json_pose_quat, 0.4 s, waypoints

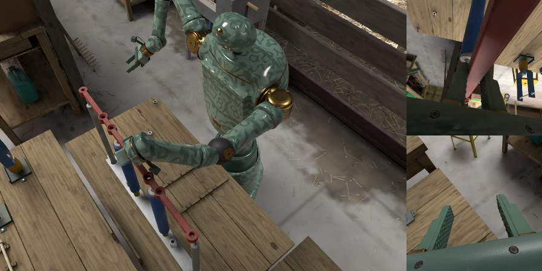R 311 -534 329, 68 -37 -63, -48 -88 0, 60. L 616 84 546, 0 -59 -81, 100 0 0, 18. Base. Camera 779 697 1443, -36 -46 -81, -79 61 1
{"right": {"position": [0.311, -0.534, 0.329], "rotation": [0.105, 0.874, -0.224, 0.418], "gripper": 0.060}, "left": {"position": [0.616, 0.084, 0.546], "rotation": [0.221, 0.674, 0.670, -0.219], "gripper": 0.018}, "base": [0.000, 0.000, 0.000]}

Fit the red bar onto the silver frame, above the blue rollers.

{"left": {"position": [0.609, 0.085, 0.529], "rotation": [0.226, 0.669, 0.671, -0.226], "gripper": 0.001}}
